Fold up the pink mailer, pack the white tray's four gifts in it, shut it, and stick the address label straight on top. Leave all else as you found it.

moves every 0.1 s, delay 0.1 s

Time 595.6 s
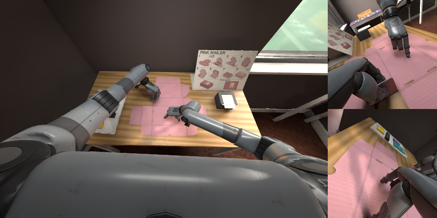C561 R511685330500600506405499531061t518493623i528598626m506544575r487540567e593608262 L477675367492597476400493503000t518462623i524446624m506446624r485429621e440594303 E503561

Ri501510495 L500500501
Ri501512494
Ri501511494 L501500502500500500500m500501499
Ri501505498
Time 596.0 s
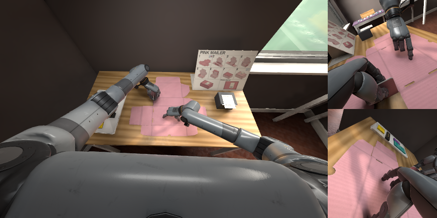C561 R511686330502600505405500531067t517492623i529607621m506544575r487540567e593608262 L477675366494597476400494500000t517462623i524446624m506446624r485429621e438595302 E503561

Ri499495504
Ri499491505
Ri499490504
R505514497i499490503
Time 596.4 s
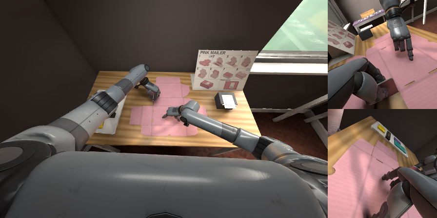C561 R511686330502600505405501531068t517492623i529609622m506544575r487540567e593608263 L477675366494597476400494500000t517462623i524446624m506446623r485429621e438595302 E503561

R505515497i499490503
R506516496i499491502
Ri499491502
R507517496i499490502
